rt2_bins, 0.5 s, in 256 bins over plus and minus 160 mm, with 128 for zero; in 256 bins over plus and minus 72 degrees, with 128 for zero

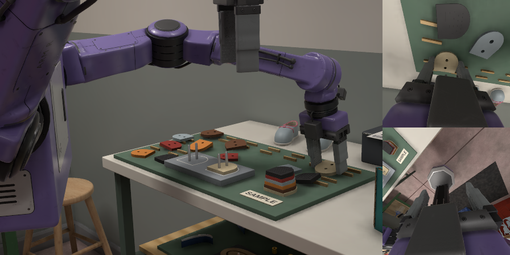R 393 -159 1178, 0 0 -100, 0 -100 0, 94. L 672 197 889, 17 10 -98, -52 86 -1, 56. Camera 219 -910 1274, 13 96 -24, 99 -15 -4

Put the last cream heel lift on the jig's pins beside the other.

0 128 128 128 128 128 128 0 121 130 152 127 128 137 132
